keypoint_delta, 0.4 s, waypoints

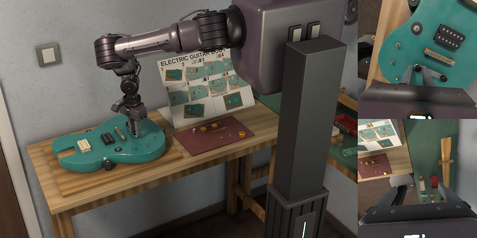R 488 636 1672, 0 100 0, 93 0 37, 110. L -205 947 1458, 0 100 0, -72 0 70, 25. Base. Camera 1045, -2 52 85, 100 3 0

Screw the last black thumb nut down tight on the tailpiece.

R500500500500500500500500500 L500500500488501464512501538 B500500500
